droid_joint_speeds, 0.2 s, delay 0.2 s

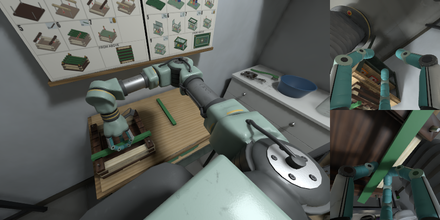R joints 89 22 -94 107 -111 102 59, 395 -38 246, -22 4 -97, -97 11 22, 14, tips 0 -22 145, 6 10 141, -6 10 141. L joints 122 88 -115 134 133 -115 -23, 300 403 297, 0 0 -100, 29 96 0, 49, tips 0 33 147, 28 -17 146, -28 -16 147. Torso joints 428. Base. Head -34 46. Camera 92 -43 715, 57 -40 -72, -57 -82 0

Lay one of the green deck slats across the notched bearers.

[0.08, 0.00, -0.10, 0.60, -0.63, -0.13, 0.70, 1.00, 0.000, 0.000, 0.000, 0.000, 0.000, 0.000, 0.000, 0.000, 0.000, 0.00, 0.00, 0.00, 0.00, 0.00, 0.00, 0.00, 0.65, 0.000, 0.000, 0.000, 0.000, 0.000, 0.000, 0.000, 0.000, 0.000, 0.000, 0.000, 0.000, 0.00, 0.00, 0.00]
